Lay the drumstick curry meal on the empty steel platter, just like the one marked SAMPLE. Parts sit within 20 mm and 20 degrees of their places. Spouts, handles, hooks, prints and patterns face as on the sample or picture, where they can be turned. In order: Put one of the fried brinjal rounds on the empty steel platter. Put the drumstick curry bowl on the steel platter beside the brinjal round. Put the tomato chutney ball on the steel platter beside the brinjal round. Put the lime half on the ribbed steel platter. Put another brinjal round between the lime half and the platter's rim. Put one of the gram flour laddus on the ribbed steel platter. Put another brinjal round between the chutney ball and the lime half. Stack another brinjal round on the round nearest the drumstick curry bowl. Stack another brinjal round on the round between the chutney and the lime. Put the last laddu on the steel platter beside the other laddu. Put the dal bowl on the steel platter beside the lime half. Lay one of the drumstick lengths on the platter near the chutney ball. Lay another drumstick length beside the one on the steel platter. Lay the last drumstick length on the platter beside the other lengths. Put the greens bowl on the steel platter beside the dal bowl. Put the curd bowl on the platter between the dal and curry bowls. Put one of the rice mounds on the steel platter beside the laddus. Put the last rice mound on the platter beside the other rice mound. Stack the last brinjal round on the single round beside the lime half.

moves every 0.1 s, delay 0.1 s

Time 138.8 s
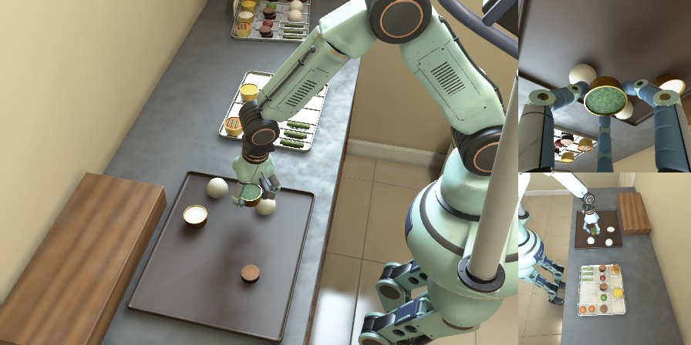C547 R491745468490599512401489513052t500467647i530518647m471517647e556619460

R501499555
R501499555
R501500554500500500500
R501500555
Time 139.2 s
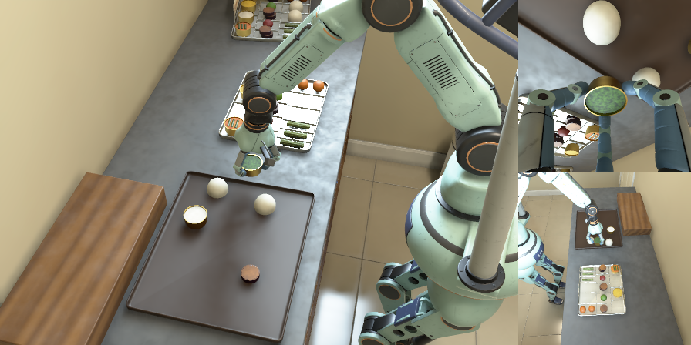C547 R491745493490599512401489513052t500467647i530518647m471517647e556620470

R502500555
R502500556
R501499555
R501500555
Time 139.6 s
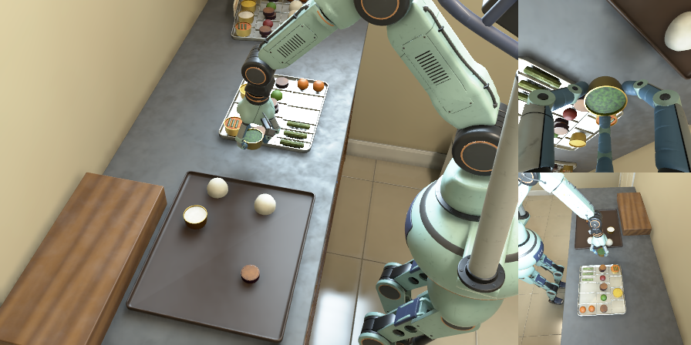C547 R492745517490599512401489513052t500467647i530518647m471517647e556623481

R501500555
R501500555
R501500555
R501500556
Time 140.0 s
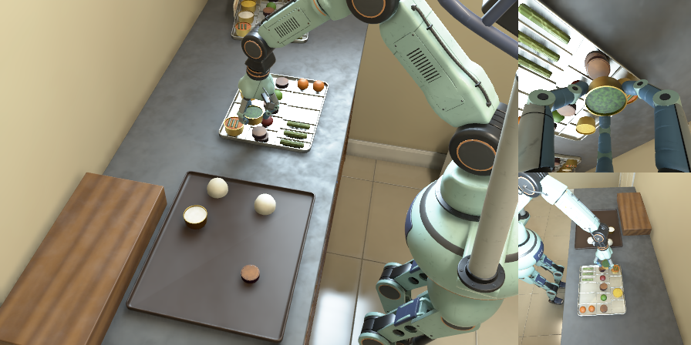C547 R493745545491599512401489513052t500467647i530518647m471517647e555632496

R501499556
R501499555
R501500555
R501501555
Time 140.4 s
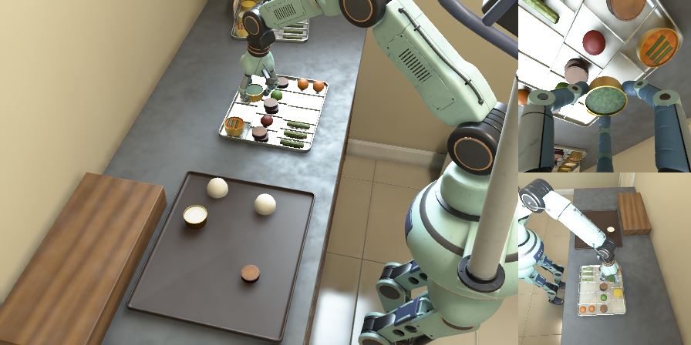C547 R493745569491599512401489513052t500467647i530518647m471517647e554643508

R501501556
R501504555
R500507553
R500511541
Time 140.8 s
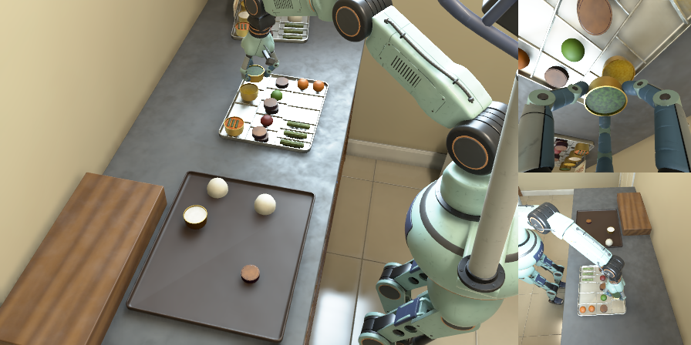C547 R494746590491599512401490513052t500467647i530518647m471517647e554657518

R500513527
R500508513
hold
hold
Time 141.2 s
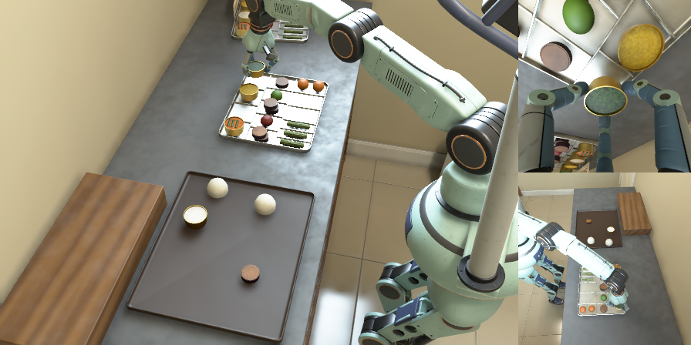C547 R494751600491599512401489513052t500467647i530518647m471517647e554676526

hold
hold
R499509500
R498518500
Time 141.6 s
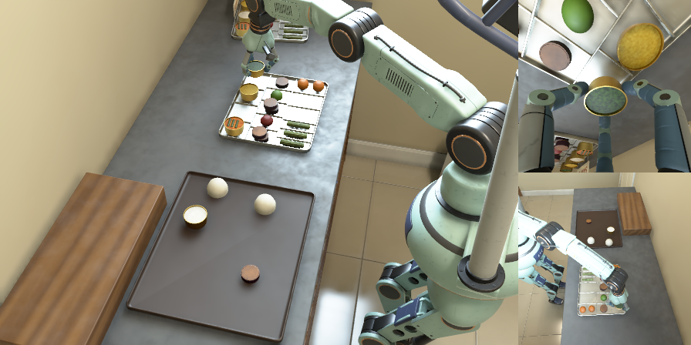C547 R494751600490599513401489513052t500467647i530518647m471517647e554676526

R498519500
R499514500
R500508500
R500504500
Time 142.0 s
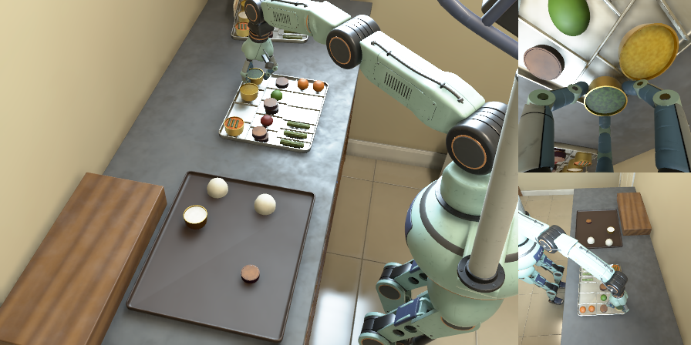C547 R493758600491599512401489513052t500467647i530518647m470517647e554681526

hold
hold
hold
Rt500504499i496496498m505497498
R500499500t500499500i500499500m501500500
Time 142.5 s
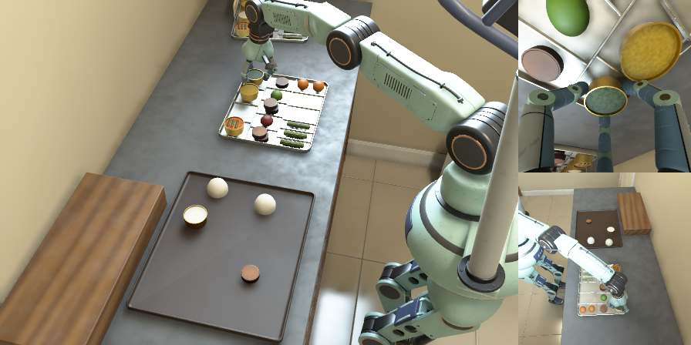C547 R493759600490599512401489513052t500467647i530518647m470517647e554682527

R500493500500500500500t500498500i502501500m498501500
R499486498t500496500i503502500m497502500
R496479486t500490500i509506500m491505500
R493476472t500490500i508504500
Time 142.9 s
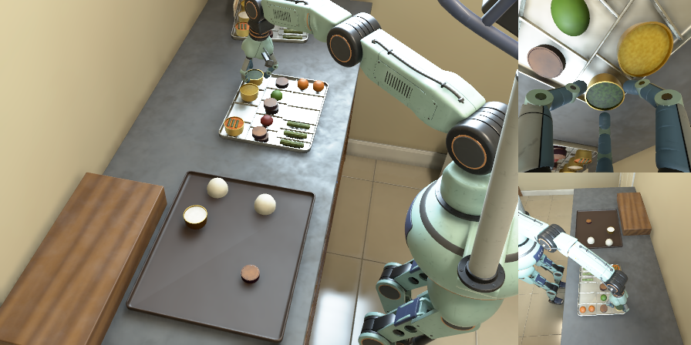C547 R493755599490599512401489513059t500463647i532519647m468519647e554679526

R490481459499500499500i505503500
R488491451t500498500i502500500m498501500
R486497447498500499500
R486498446498500498500
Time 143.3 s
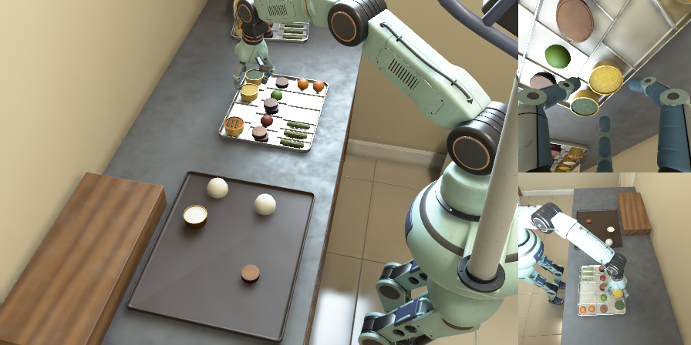C547 R488748581491599512401489513074t500455647i539523647m461523647e552659517

R486499447498500498500
R487500447498500499500
R486500447498500499500
R486500447498500498500
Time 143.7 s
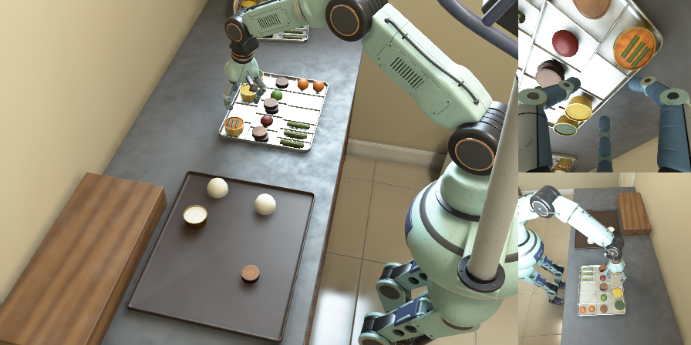C547 R482748557493599509401492513074t500455647i539522647m461523647e548647505

R486500447498500498500
R486500447498500499500
R486500448498500499500
R486499448498500499500
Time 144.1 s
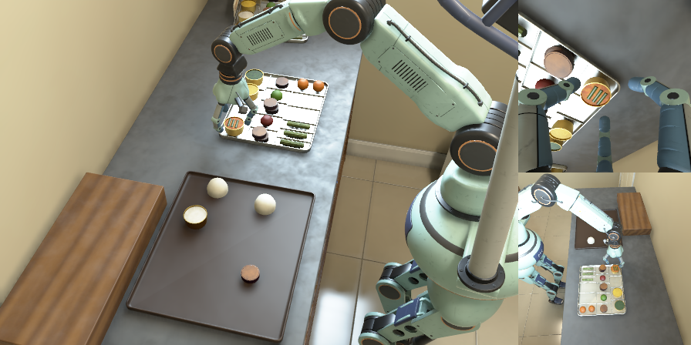C547 R475748531495600507401494514074t500455647i539522647m461523647e544641492

R486500447498500499500
R486500447498500499500
R486500447498500499500
R486500447498500499500
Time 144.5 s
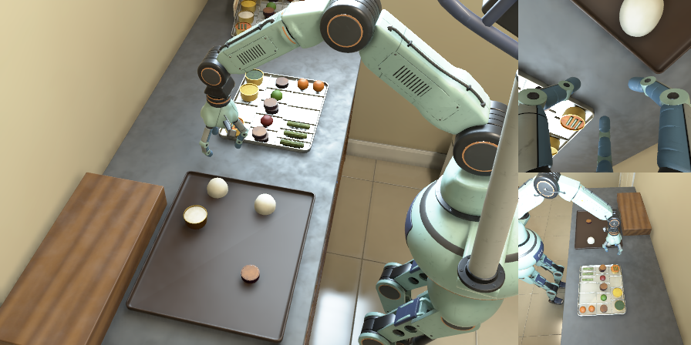C547 R470748510496600505401496514074t500455647i539522647m461523647e542639484

R486500447498500499500
R486500448498500499500
R486500448498500499500
R486501447498500499500
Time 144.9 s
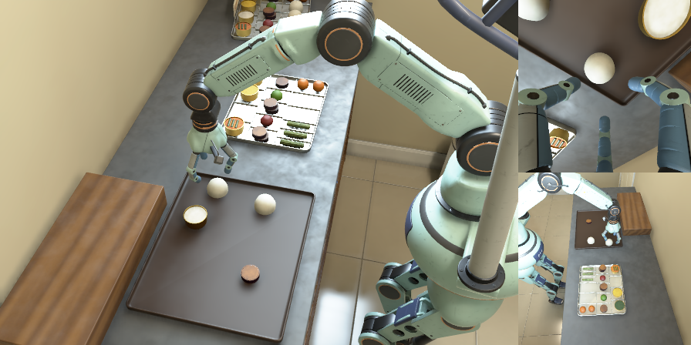C547 R464748487498600503401498514074t500455647i539522647m461523647e538640473

R486503448498500499500
R487505450498500499500
R489508460
R493511473
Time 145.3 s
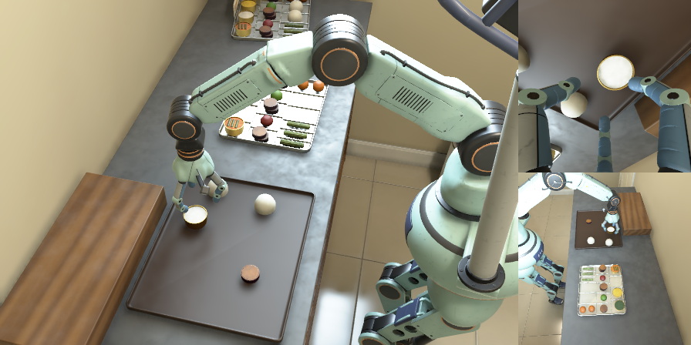C547 R457750463500600500401500514074t500455647i539522647m461523647e533645461

R497507487
hold
hold
hold
